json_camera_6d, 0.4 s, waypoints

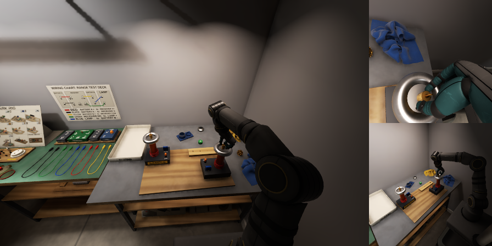R 202 115 627, -11 60 79, 72 59 -35, 11, tips 12 23 105, 13 55 105, 5 38 53. Base. Head -3 34. Camera 1511, 0 -83 -56
{"arm": {"position": [0.202, 0.115, 0.627], "rotation": [0.680, -0.535, 0.501, 0.725, 0.592, -0.352], "gripper": 0.011, "thumb": [0.012, 0.023, 0.105], "index": [0.013, 0.055, 0.105], "middle": [0.005, 0.038, 0.053]}, "base": [0.000, 0.000, 0.000], "head": [-0.059, 0.599]}

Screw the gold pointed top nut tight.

{"arm": {"position": [0.203, 0.114, 0.628], "rotation": [-0.059, -0.642, 0.764, 0.951, 0.196, 0.238], "gripper": 0.013, "thumb": [0.012, 0.022, 0.105], "index": [0.012, 0.057, 0.105], "middle": [0.005, 0.035, 0.059]}, "base": [0.000, 0.000, 0.000], "head": [-0.061, 0.599]}
